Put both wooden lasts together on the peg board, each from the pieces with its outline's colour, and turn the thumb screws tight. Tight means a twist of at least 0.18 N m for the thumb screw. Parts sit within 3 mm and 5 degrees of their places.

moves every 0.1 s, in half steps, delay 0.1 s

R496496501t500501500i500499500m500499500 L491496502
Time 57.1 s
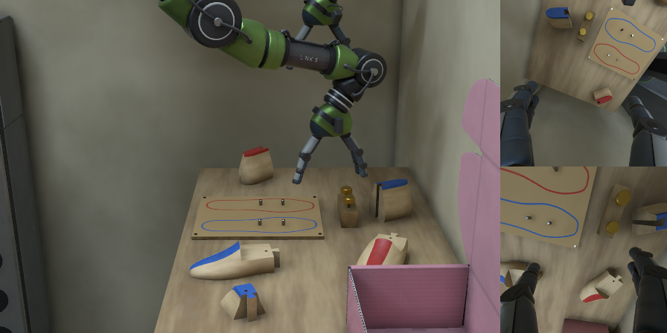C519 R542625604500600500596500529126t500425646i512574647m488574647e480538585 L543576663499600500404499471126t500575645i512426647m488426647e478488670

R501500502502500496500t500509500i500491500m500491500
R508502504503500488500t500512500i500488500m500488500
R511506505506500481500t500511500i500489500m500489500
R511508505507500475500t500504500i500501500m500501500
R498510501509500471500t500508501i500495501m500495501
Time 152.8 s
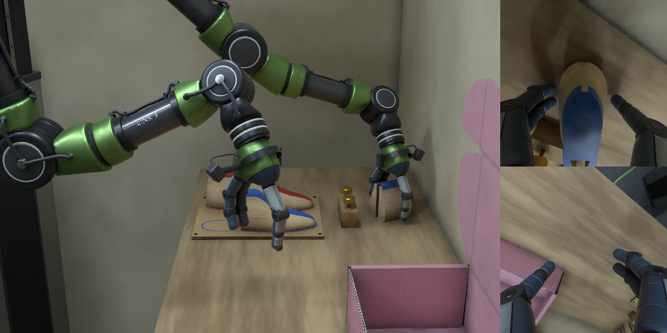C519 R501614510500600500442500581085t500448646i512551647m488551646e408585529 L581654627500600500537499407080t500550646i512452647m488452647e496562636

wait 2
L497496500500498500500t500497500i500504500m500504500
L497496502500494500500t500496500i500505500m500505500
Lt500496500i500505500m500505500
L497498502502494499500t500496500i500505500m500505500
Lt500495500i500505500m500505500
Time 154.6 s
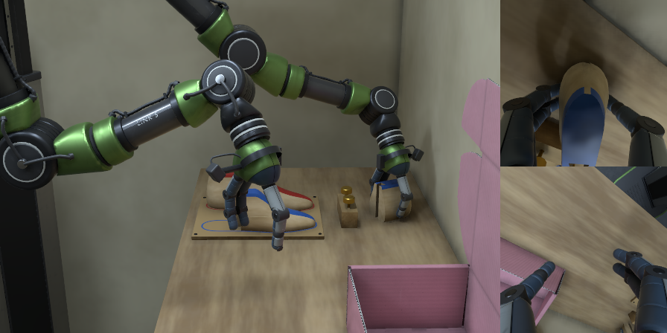C519 R501614510500600500442500581085t500448646i512551647m488551646e408585529 L581655627500600500540500408054t500535645i512464646m488463646e495563635

L497494500
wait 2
L497486500
L494474499
L494448499
L490422497
L477400492500502500500
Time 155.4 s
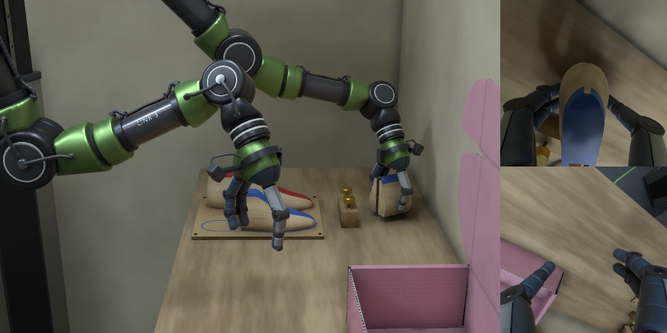C519 R501614510500600500442500581085t500448646i512551647m488551646e408585529 L581648627500600500540500408054t500535645i512464646m488463646e491567635

L456390488
L423404480501506502500
L394424474501508502500
L372452467501510502500
L361470463500510500500
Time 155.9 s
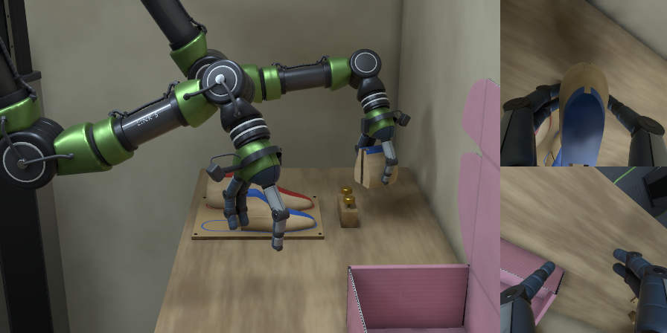C519 R501614510500600500442500581085t500448646i512551647m488551646e408585529 L569632624500600500537500407054t500535645i512464646m488463646e478576633

L366484462500510500500
L377490464498510501500
L405492473500508503500
L436494480
L465496489
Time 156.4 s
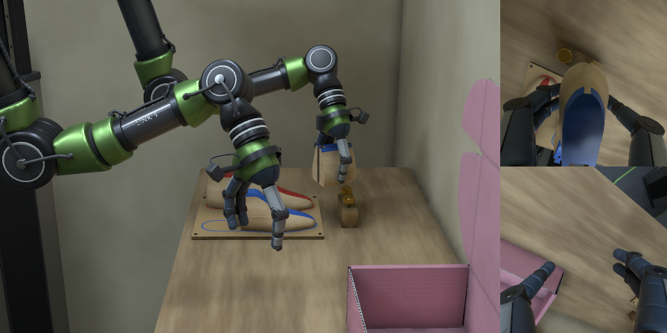C519 R500614510500600500442500581085t500448646i512551647m488551646e408585529 L545629617501600500531500405054t500535645i512464646m488463646e455586630

hold
hold
hold
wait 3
L499500498
hold
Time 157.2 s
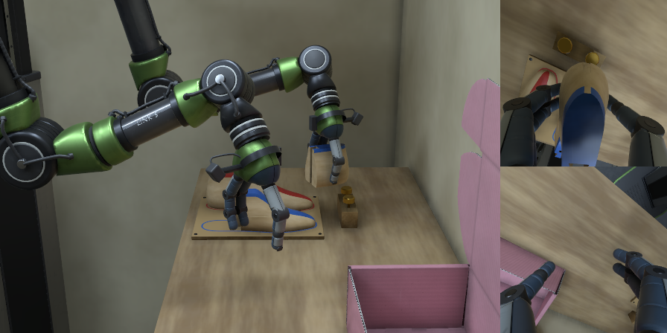C519 R501614510500600500442500581085t500448646i512551647m488551646e408585529 L542629616500600500531500405054t500535645i512464646m488463646e451586630

hold
L497498500
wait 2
R497496500 L497494500
R497486500e502486499 L497482500e502486499
R497470500e502470499 L497468500e502470499
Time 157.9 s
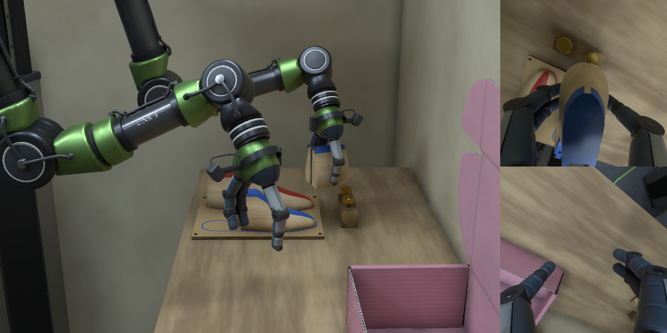C519 R501614510500600500442500581085t500448646i512551647m488551646e408585529 L542629616500600500531500405054t500535645i512464646m488463646e451586630

R497452500e503454500 L497450500e503454500
R497438500e504446499 L497436500e504446499
R497434500e504444499 L497432500e504444499
R497438500e504444499 L497436500e503444500
R497440500e504444499 L497438500e503444500
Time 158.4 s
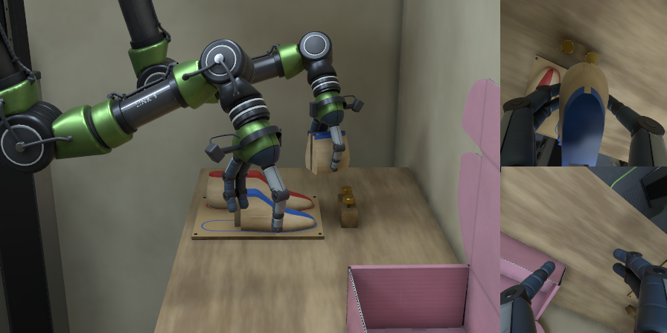C519 R501603510500600500442500581085t500448646i512551647m488551646e409574529 L542618616500600500531500405054t500535645i512464646m488463646e451576630

R497444500e503444500 L497442500e503444500
R497442500e503444500 L497440500e503444500
R497444500e502444499 L497442500e503444500
R497444500e502444499 L497442500e503444500
R497446500e502444499 L497444500e502444499
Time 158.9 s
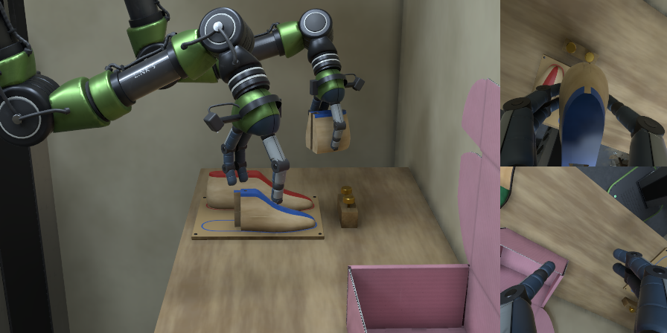C519 R501592510500600500442500581085t500448646i512551647m488551646e409563529 L542607616500600500531500405054t500535645i512464646m488463646e451565630

R497452500e500444500 L497450500e500444500
R497464500e497454500 L497462500e500452500
hold
hold
hold
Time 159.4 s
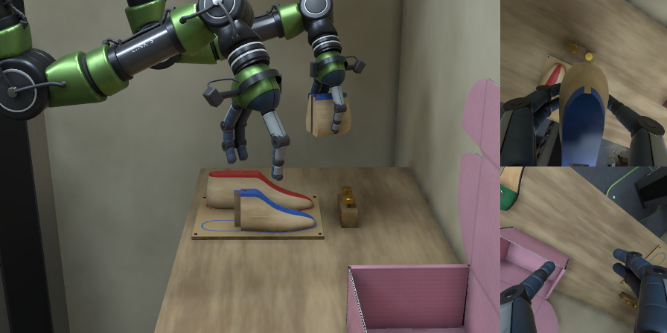C519 R501584510500600500442500581085t500448646i512551647m488551646e408555529 L542599616500600500531500405054t500535645i512464646m488463646e451557630

hold
L489500498500510500500
L478504497500524500500
L453516497500548500500
L430526496500572497500
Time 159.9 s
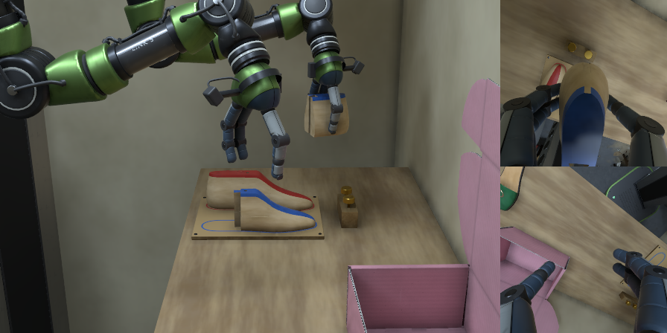C519 R501584510500600500442500581085t500448646i512551647m488551646e408555529 L540600616500600500523500403054t500535645i512464646m488463646e451557630

L408534496501594494500
L394540494502606489500
L386544494505606479500
L381546493508602467500
L378548493513604461500
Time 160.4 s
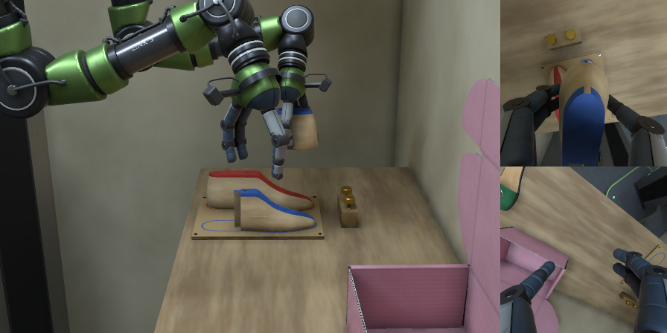C519 R501584510500600500442500581085t500448646i512551647m488551646e408555529 L522608616509600500459504409054t500535645i512464646m488463646e440558629

L379546490518610460500
L381548490524622468500
L385546492528632474500
L395540495531640482500
L409530497533644488500
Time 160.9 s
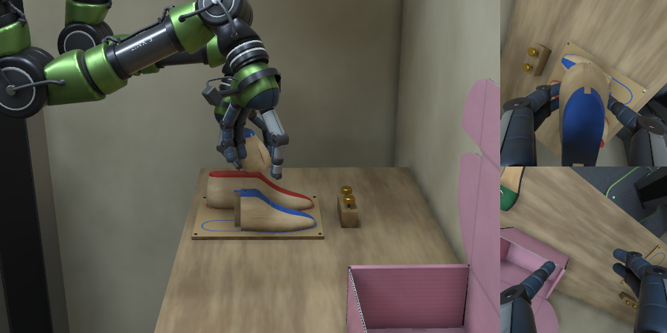C519 R501584510500600500442500581085t500448646i512551647m488551646e409555529 L497619614533594495407532481054t500535645i512465646m488463646e409556632

L432520498534646495500
L452516498535644504500
L472514498535638514500
L482516499535632524500
L488518497534622532500
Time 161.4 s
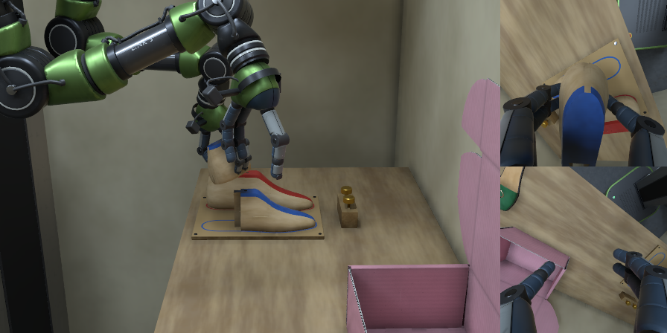C519 R501584510500600500442500581085t500448646i512551647m488551646e409555529 L487623613524596488430525567054t500535645i512465646m488464646e405555639

L490520497530612535500
L489518498525598527500
L487516499516584518500
L487512499509560508500
L490510500504538502500
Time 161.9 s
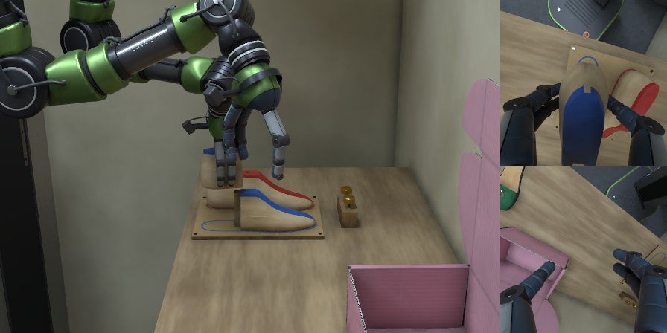C519 R501584510500600500442500581085t500448646i512551647m488551646e409555529 L484628612499600498496502600054t500535645i512465646m488464646e413556640

hold
hold
hold
hold
hold
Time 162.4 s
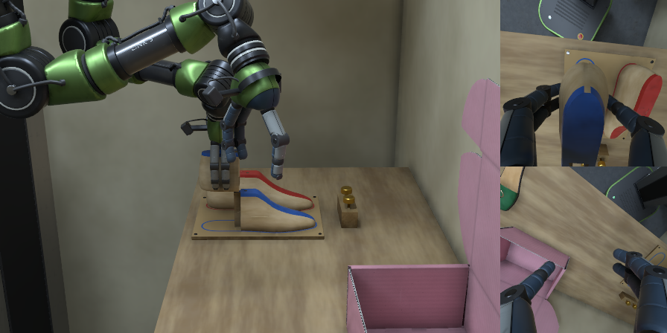C519 R501584510500600500442500581085t500448646i512551647m488551646e409555529 L484629612499600499504501600054t500535645i512465646m488464646e412556641

hold
L497504502
L498508504
L498508504
hold
hold
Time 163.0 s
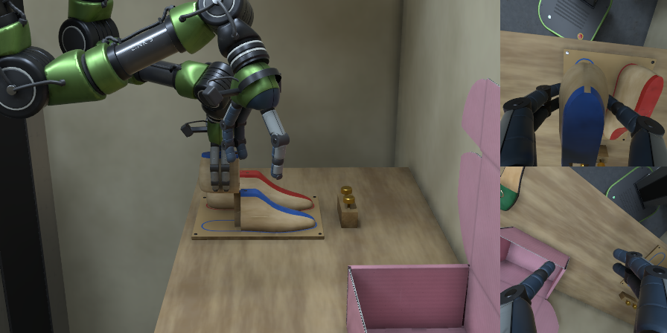C519 R501584510500600500442500581085t500448646i512551647m488551646e409555529 L484630613499600499504501600054t500535645i512465646m488464646e412556641

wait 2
L499498498
hold
L502500499
L500502500
L500504500
L497504500
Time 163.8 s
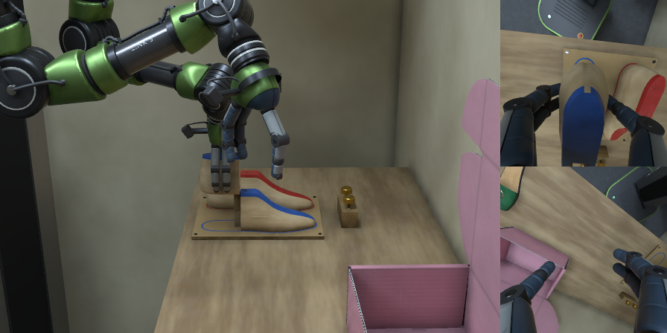C519 R501584510500600500442500581085t500448646i512551647m488551646e409555529 L484631613499600499504501600054t500535645i512465646m488464646e412556641

L497508500
L497510500
L498512501
L498512501
L500512500
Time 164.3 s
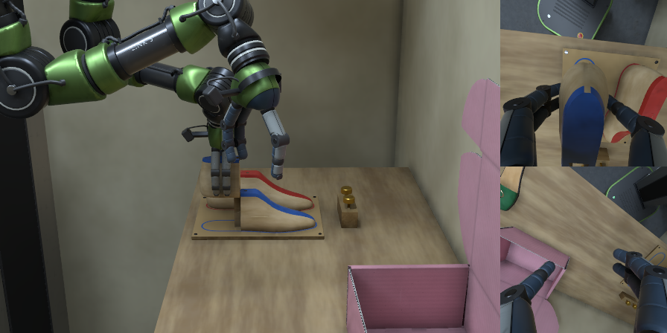C519 R501584510500600500442500581085t500448646i512551647m488551646e409555529 L484633613499600499504501600054t500535645i512465646m488464646e413556640

L499512498
L497512500
L497512500
L497514500
L499514498
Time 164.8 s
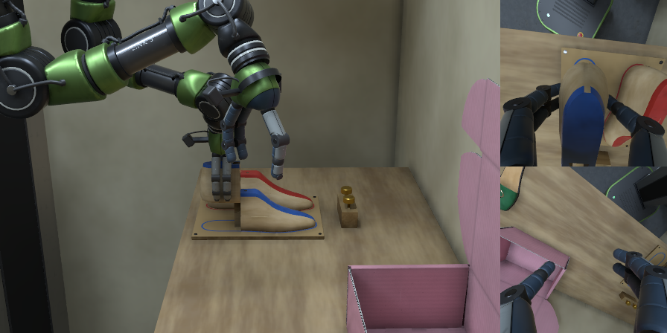C519 R501584510500600500442500581085t500448646i512551647m488551646e409555529 L484636613499600499504501600054t500535645i512465646m488464646e414557640

L499514498
L499512498497502500500
L498512501
L498512501
L498514501500500500500
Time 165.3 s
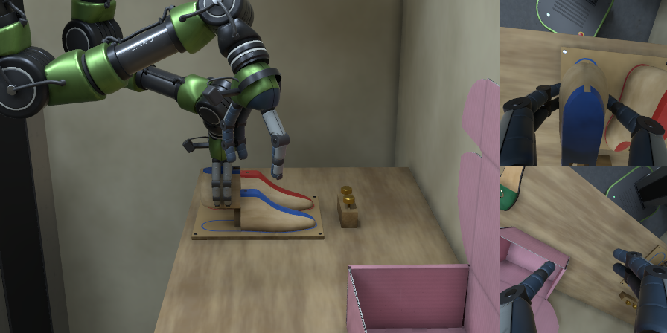C519 R501584510500600500442500581085t500448646i512551647m488551646e409555529 L484639612499600498504502600054t500535645i512465646m488464646e414557639

L499512498
L499512498
L499512498
L497512500
L497514500
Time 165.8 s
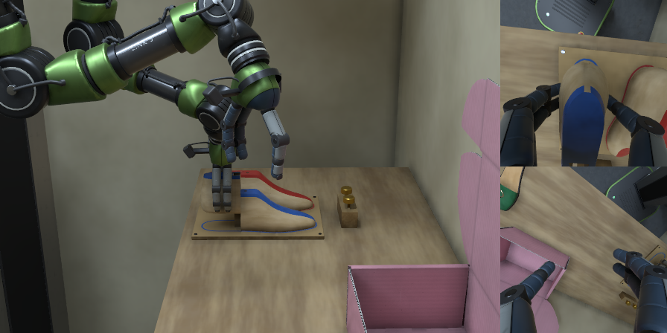C519 R501584510500600500442500581085t500448646i512551647m488551646e409555529 L485642612499600498504502600054t500535645i512465646m488464646e415557639

L498514501
L498514501
L500512500
L497512500
L497512500
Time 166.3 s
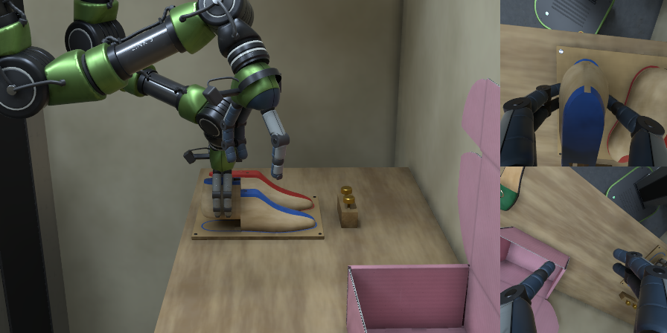C519 R501584510500600500442500581085t500448646i512551647m488551646e409555529 L485646612499600498504502600054t500535645i512465646m488464646e416557638

L497512500
L498514501
L498514501
L498512501
L497512500
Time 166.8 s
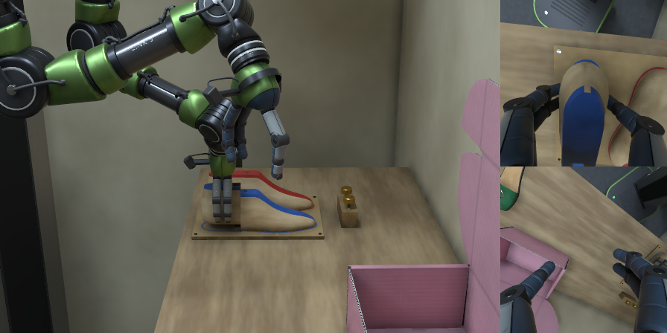C519 R501584510500600500442500581085t500448646i512551647m488551646e409555529 L485649612499600498504502600054t500535645i512465646m488464646e417557637

L497512500
L499512498
L500512500
L500510500
hold
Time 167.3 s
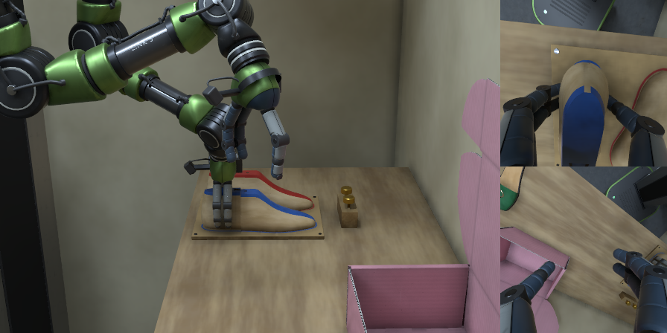C519 R501584510500600500442500581085t500448646i512551647m488551646e409555529 L485652612499600498504502600054t500535645i512465646m488464646e418558637

hold
hold
R495498494 Lt500483496i500514498m500515498
R490496483500502500500 Lt500496500i500503500m500504500
R478492459 Lt500501500i500499500m500499500
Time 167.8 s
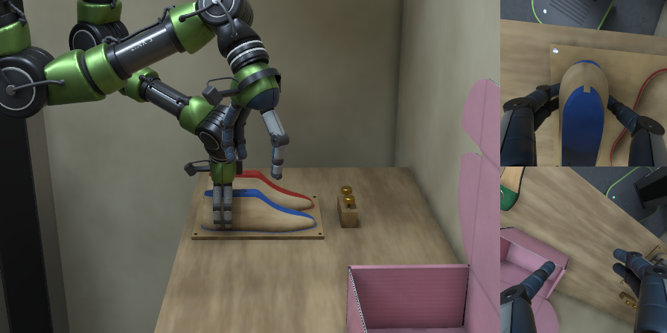C519 R500584509500600500442500581085t500448646i512551647m488551646e409555529 L485652612499600498504502600055t500536645i512464647m488463646e419558637

R466488436500504500500 Lt500502500i500498500m500498500
R454482410500508500500 Lt500503500i500497500m500497500
R444476390500508500500 Lt500505500i500495500m500495500
R437474377500510500500 L496490501t500510500i500491500m500491500
R433472371500510500500 L496476501m500494500
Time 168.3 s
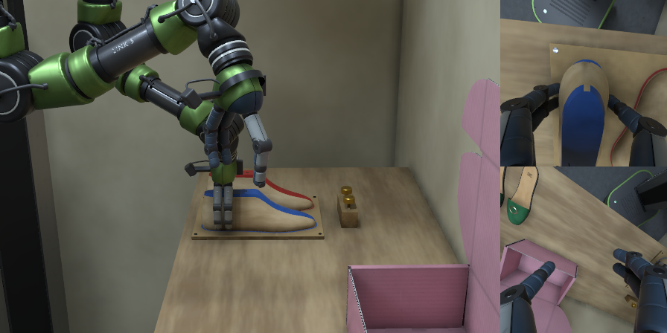C519 R492580491500600501446499584085t500448646i512551647m488551646e404556525 L485652612499600498504502600068t500543645i512458647m488457646e419558637

R431472372500510500500 L496448501i500495500m500496500
R432472374499510498500 L500420500500498500500
R436474383497510500500 L506400501500488500500t500500501
R443478395497508500500 L511396502500474500500
R456484420498506501500 L514414502496448495500
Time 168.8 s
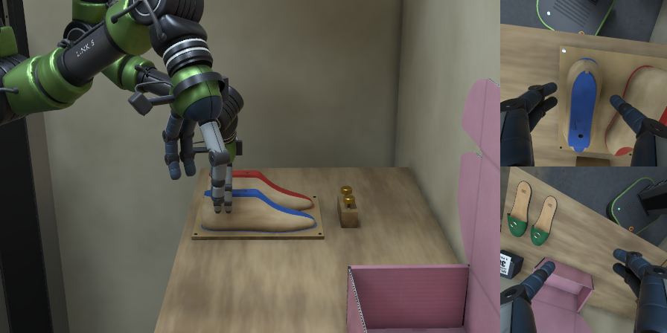C519 R479575466500600501452500588085t500448646i512551647m488551646e402556519 L485637612499600498499502600077t500548646i512453647m488453646e415557639

R471490447 L517436503492426489500
R484494472 L514454505483406480500
L511460505476396471500
L506466505470386470500
L506472505468378474500
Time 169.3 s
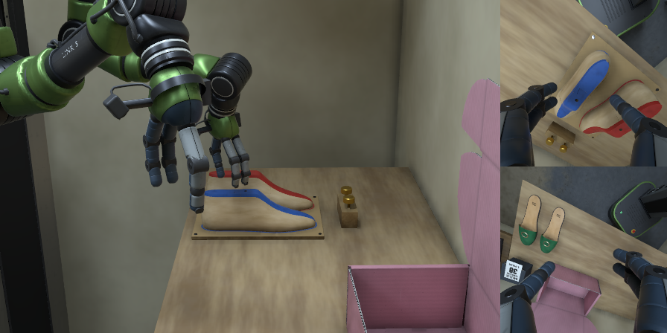C519 R475574458500600501453499588085t500448646i512551647m488551646e402556517 L489627612515599491448515584077t500548646i512453647m488453646e412557638

L510482503468368484500
L514490502469362495500
R500500500 L526500501472360508500
L541508502474362519500
L565514504478368528500
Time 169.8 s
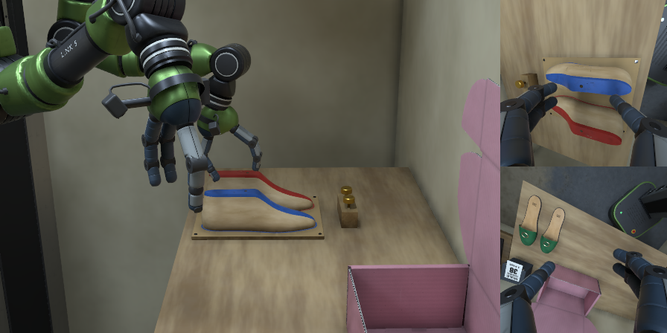C519 R475574458500600500453500588085t500448646i512551647m488551646e402556517 L492624613530595494405530503077t500548646i512453647m488453646e407556635

L585514507483374537500
L601508510486384542500
L609502510490390544500
L610498508491390532500
L608496508494384519500
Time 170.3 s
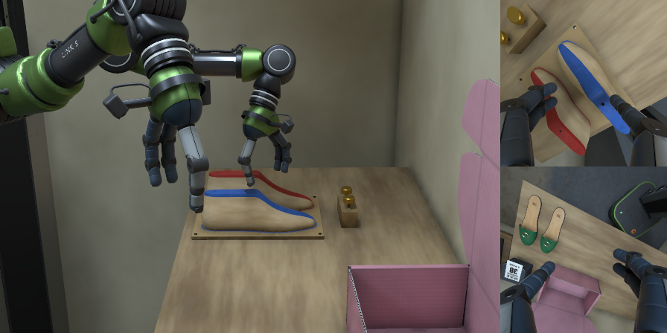C519 R475574458500600500453500588085t500448646i512551647m488551646e402556517 L511627614506600501433504426077t500548646i512453647m488453646e430559629

L606496509498380507500
L606496509498376501500
L605498508499376498500
L606502509500376497500
L608508508500376497500
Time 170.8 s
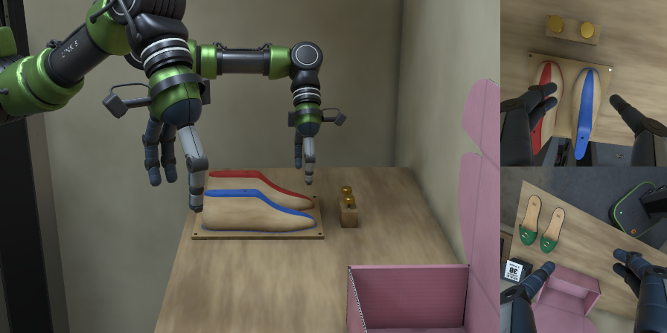C519 R475574459500600500453500588085t500448646i512551647m488551646e402556517 L533627616498600500512500401077t500548646i512453647m488453646e445558630

L605516508500378497500
L592524507499388496500
L575530504501402494500
L550528503501426494500
L528522502502450496500
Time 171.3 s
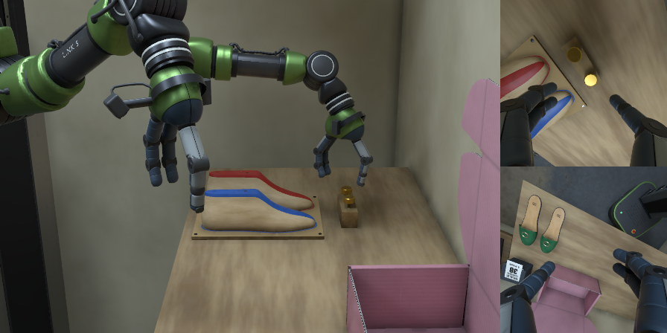C519 R475574459500600500453500588085t500448646i512551647m488551646e402556517 L553632617498600499582501443077t500548646i512453647m488453646e455555629

L510514500
hold
L498502501
hold
hold
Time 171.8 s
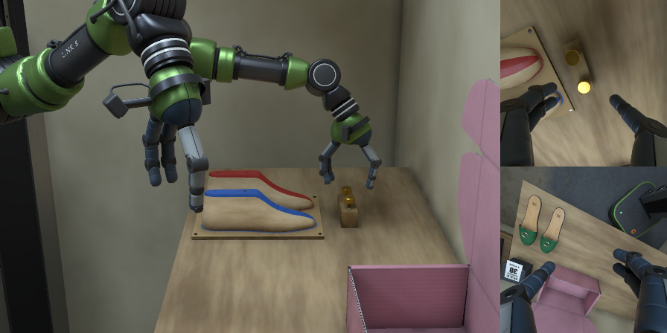C519 R475574459500600500453500588085t500448646i512551647m488551646e402556517 L554634617499600499588500453077t500548646i512453647m488453646e456555628

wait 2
L500508500t500497500i500504500m500504500
L500522500502498499500t500489500i500512500m500512500
L500540500t500489500m500512500
L500550500t500489500i500512500m500512500
L500546500t500497499i500503500m500503500
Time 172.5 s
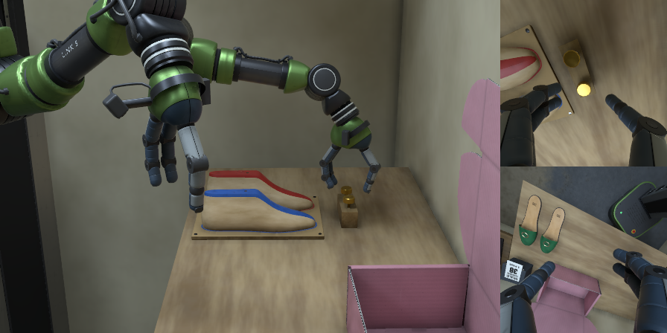C519 R475574459500600500453500588085t500448646i512551647m488551646e402556517 L555637617500600500588500453060t500539646i512462647m488462647e457555628

L500534500t500488498i500509499m500509499
L497518500t500497500i500503500m500502500
L497508500t500488498i500509499m500509499
Lt500502500i500499500m500499500
hold
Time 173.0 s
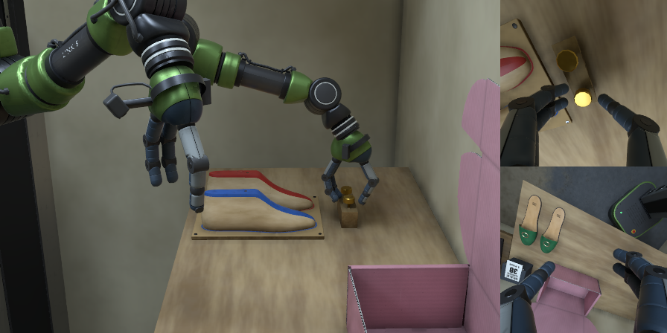C519 R475574459500600500453500588085t500448646i512551647m488551646e402556517 L555644617500600500589500453041t500529645i512471646m488471646e460554628

Lt500505501
hold
L498498501499500498500t500492501i500509501m500508501
Lt500489500i500512500m500511500
Lt500488500i500512500m500511500
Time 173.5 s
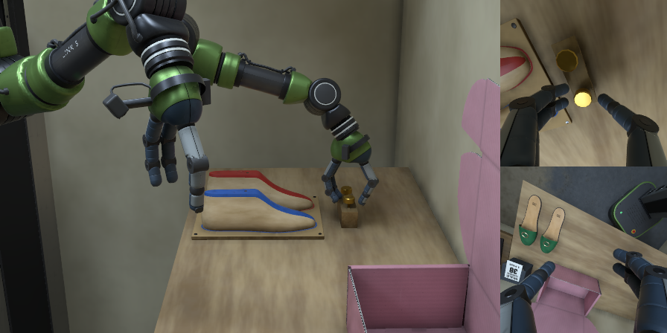C519 R475574459500600500453500588085t500448646i512551647m488551646e402556517 L555644617500600500588500453037t500527646i512473647m488473647e460554628

Lt500489500i500508500m500512500
Lt500496499i500503499m500503499
Lt500492497i500507498m500506498
Lt500486493i500512495m500510495
Lm500511496
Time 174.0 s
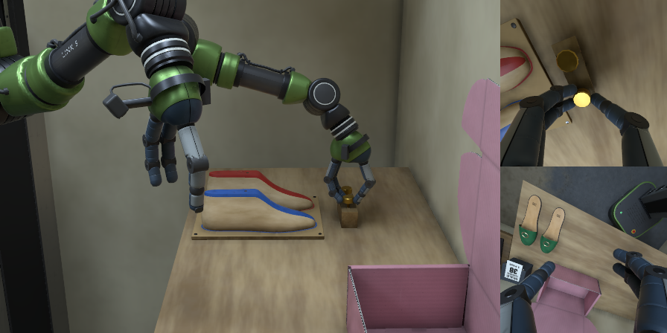C519 R475574459500600500453500588085t500448646i512551647m488551646e402556517 L555644617501600500589499453019t500518645i512482647m488482646e460554628

Lt500486494i500513495m500512496
Li500513496
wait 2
L498488501
L497474500
L497444500
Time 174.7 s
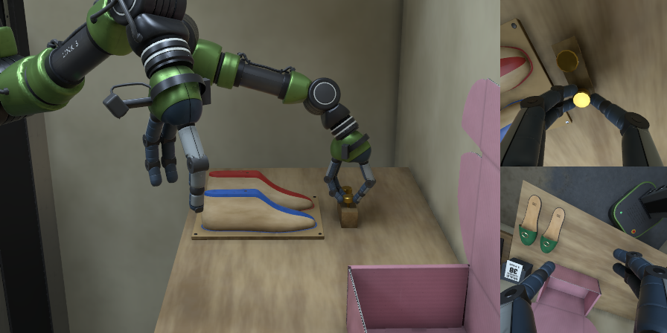C519 R475574459500600500453500588085t500448646i512551647m488551646e402556517 L555644617500600500588499453017t500517644i512483646m488482646e459554628

L494416495500502500500
L480396480500506500500
L463390460500512500500
L440406432498520501500
L423428408498526501500
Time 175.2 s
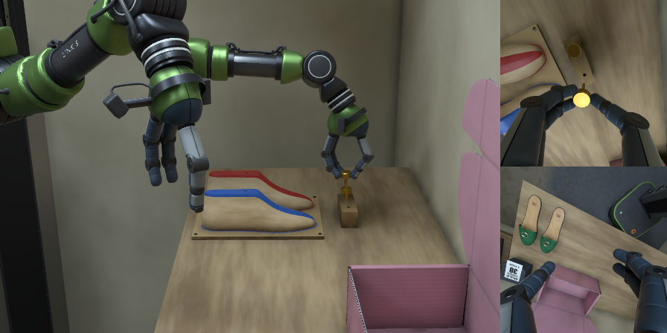C519 R475574459500600500453500588085t500448646i512551647m488551646e402556517 L552626614501600500586499450017t500517644i512483646m488482646e452556628

L408454389498532501500
L403470381498536501500
L400480377498538501500
L399482376496538501500
L399484376497538502500
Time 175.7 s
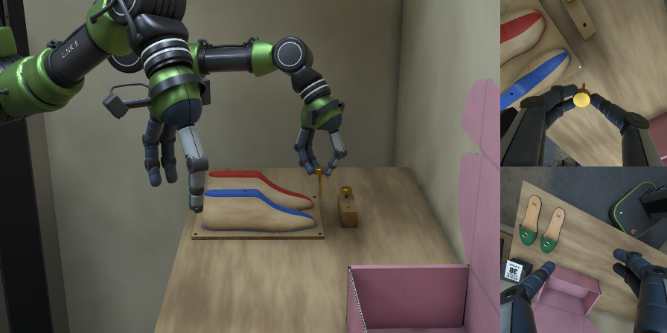C519 R475574458500600500453500588085t500448646i512551647m488551646e402556517 L534617591501600499573499431017t500517644i512483646m488482646e439558627

L399486376497538502500
L399486376497538502500
L396488375497538502500
L396488375497538502500
L397488372497538502500
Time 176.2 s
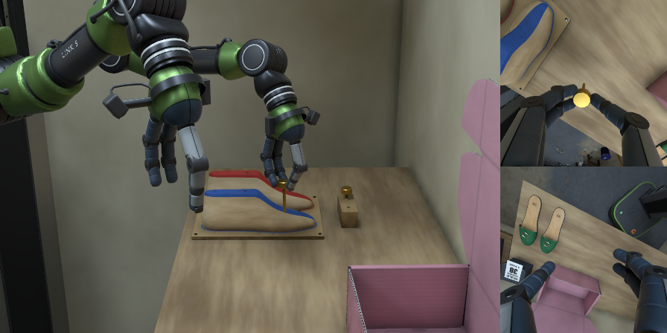C519 R475574458500600500453500588085t500448646i512551647m488551646e402556517 L511614563499600498550499413017t500517644i512483646m488482646e432559628

L397488372497538502500
L398486371497538502500
L397488372497538502500
L399488376497536502500
L405488384497534502500
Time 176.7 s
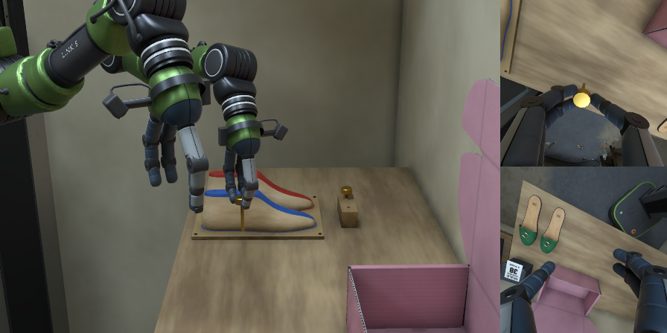C519 R475574458500600500453500588085t500448646i512551647m488551646e402556517 L493612539498600498528498404017t500517644i512483646m488482646e434559625

L413488395497532502500
L434490420497524502500
L453494445497516502500
L474496472498510501500
hold
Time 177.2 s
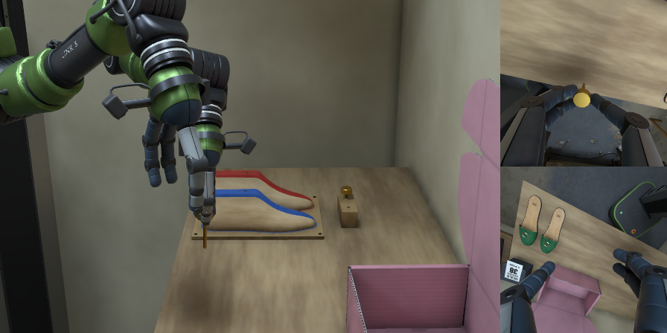C519 R475574458500600500453500588085t500448646i512551647m488551646e402556517 L478610521497600497510497401017t500517644i512483646m488482646e438558616

L495498496
hold
Lt500487496i500513495
hold
hold
hold
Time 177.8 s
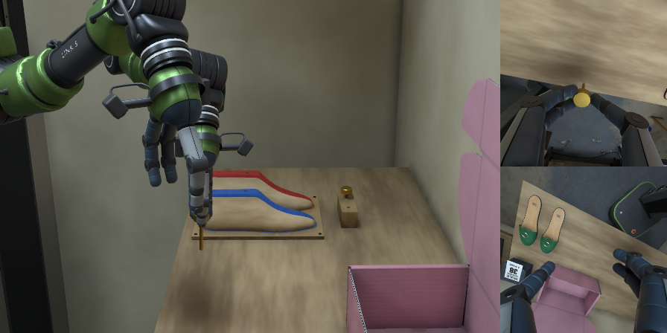C519 R475574458500600500453500588085t500448646i512551647m488551646e402556517 L478610520496600497509497400017t500517645i512483646m488483646e438557616

L499498506
hold
L499500506
hold
hold
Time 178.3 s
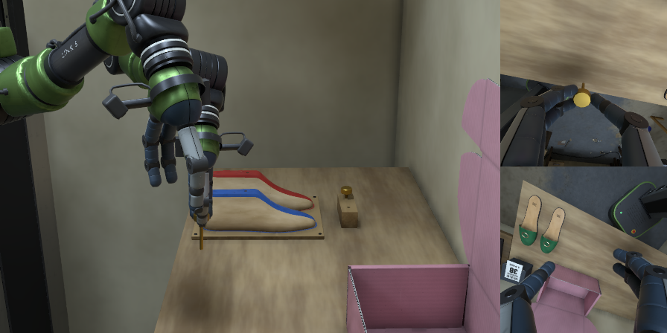C519 R475574458500600500453500588085t500448646i512551647m488551646e402556517 L478610521496600497509497400017t500517645i512483646m488483646e438558616

L500498503
hold
B500500502
B500500510
B500501521
B499502532
B499502542
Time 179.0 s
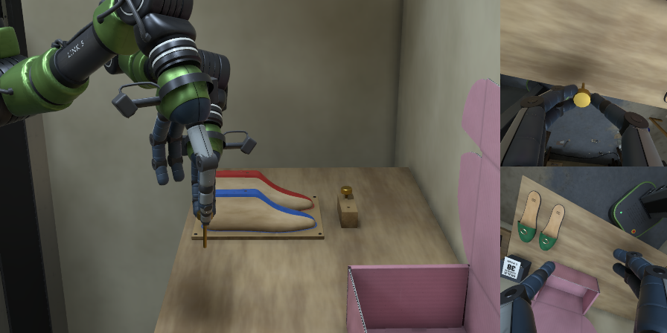C519 R479574461500600501450499587085t500448646i512551647m488551646e404556518 L480610523497600497512497401017t500517645i512483646m488483646e437558618

B499502551
B499502559
B499503566
B499503572
B498503576
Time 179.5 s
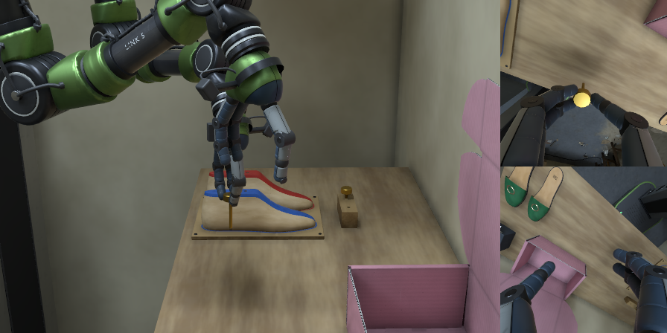C519 R503574483500600501434499575085t500448646i512551647m488551646e418556524 L491610544497600496531497405017t500517645i512483646m488483646e430558628

B498503579
B498504580
B499503579
B499503576
B499503572
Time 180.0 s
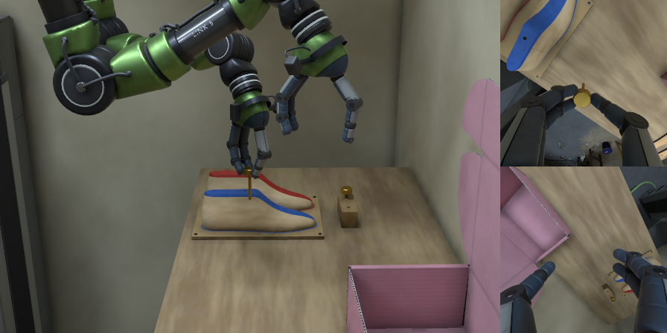C519 R528574523500600500415500553085t500448646i512551647m488551646e435556537 L499610578498600495557497418017t500517645i512483646m488483646e417558641

B498503567
B499502560
B499502551
B499502542
B499502533
